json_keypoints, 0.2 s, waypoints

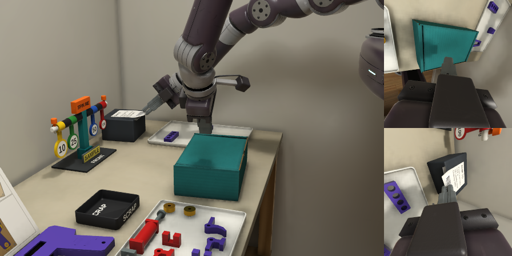R 723 -379 915, 76 0 -64, 64 0 76, 3. L 469 -40 979, 1 -54 -84, 0 -84 54, 0. Base. Camera 303 854 1276, 21 -93 -31, -98 -22 0
{"right": {"points": [630.9, -378.9, 992.7, 715.3, -378.8, 906.6, 730.0, -378.7, 924.1]}, "left": {"points": [468.8, 25.5, 1079.9, 469.5, -48.0, 984.5, 469.4, -31.2, 973.7]}, "base": [0.0, 0.0, 0.000]}

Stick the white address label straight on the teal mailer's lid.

{"right": {"points": [637.3, -378.5, 991.2, 723.5, -378.8, 907.0, 736.2, -378.7, 922.4]}, "left": {"points": [472.5, 25.3, 1078.0, 472.9, -49.3, 983.3, 472.9, -30.1, 971.0]}, "base": [0.1, 0.0, 0.001]}
